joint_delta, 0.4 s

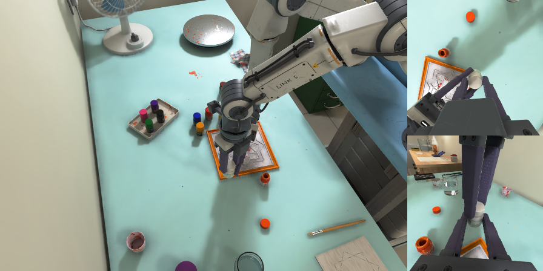R joints -8 54 127 137 69 -2, 731 36 79, 57 73 -38, 79 -62 1, 31. L joints -18 41 92 0 48 129, 735 40 111, -1 1 -100, 94 35 -1, 32. Torso joints 651. Camera 928 417 793, -18 -57 -80, -95 30 0

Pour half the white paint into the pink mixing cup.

R461501529607531487470 L502494504504498876468
